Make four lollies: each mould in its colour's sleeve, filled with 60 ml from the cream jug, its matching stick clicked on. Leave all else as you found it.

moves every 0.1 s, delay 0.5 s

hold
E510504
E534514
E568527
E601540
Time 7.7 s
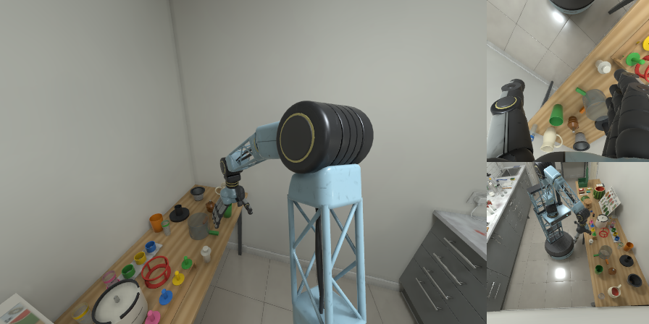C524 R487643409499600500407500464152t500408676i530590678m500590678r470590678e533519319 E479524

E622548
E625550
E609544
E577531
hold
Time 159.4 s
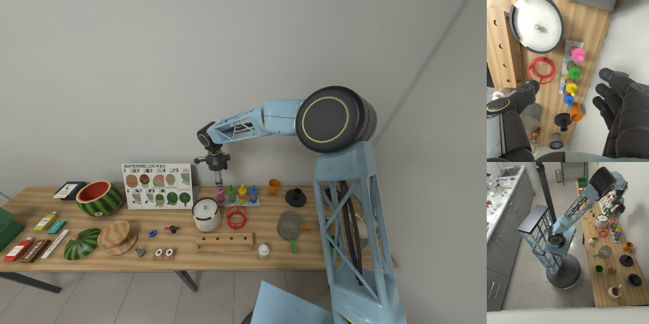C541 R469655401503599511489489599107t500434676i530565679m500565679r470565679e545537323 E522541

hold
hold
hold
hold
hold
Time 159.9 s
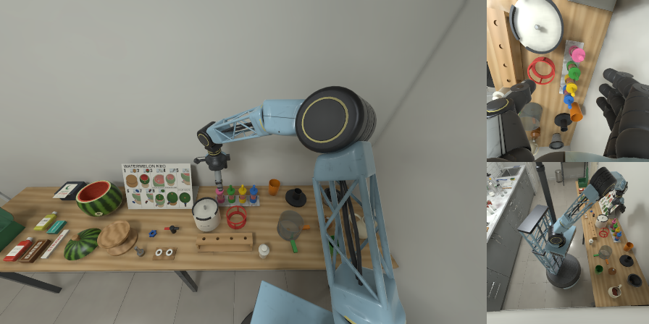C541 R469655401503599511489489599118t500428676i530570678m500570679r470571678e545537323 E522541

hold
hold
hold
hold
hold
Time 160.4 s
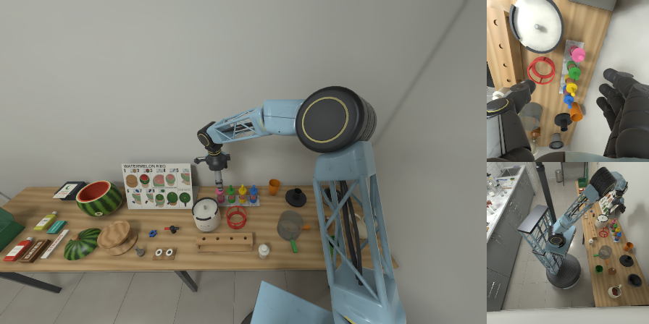C541 R469655401503599511489489599118t500428676i530571678m500570679r470571678e545537323 E522541

hold
hold
hold
hold
hold
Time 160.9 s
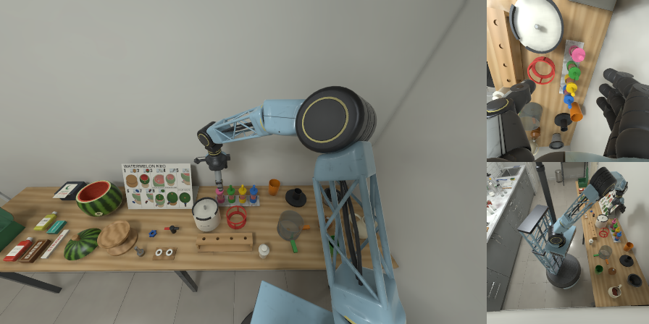C541 R469655401503599511489489599118t500428676i530571678m500570679r470571678e545537323 E522541

done
